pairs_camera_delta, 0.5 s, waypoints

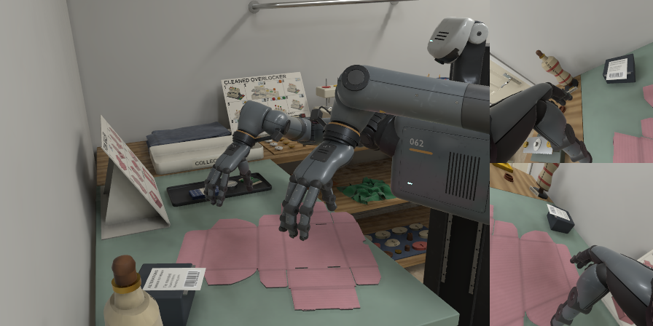R -31 83 1170, 4 94 33, -74 25 -63, 96, tips 17 -13 122, 29 106 123, 6 107 125, -18 107 121. L 119 94 778, 5 94 33, 74 -26 62, 96, tips 17 13 122, 29 -106 123, 6 -107 125, -18 -107 121. Base. Camera 581, -5 -94 -33

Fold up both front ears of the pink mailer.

R: position x=-6 y=+81 z=-69 rotation rx=-1.0 ry=-0.3 rz=+1.0 index index_x=+0 index_y=+0 index_z=+0 ring ring_x=+0 ring_y=+0 ring_z=+0 | L: position x=+0 y=+0 z=+0 | base forward=+0 left=+0 turn_left=+0.0
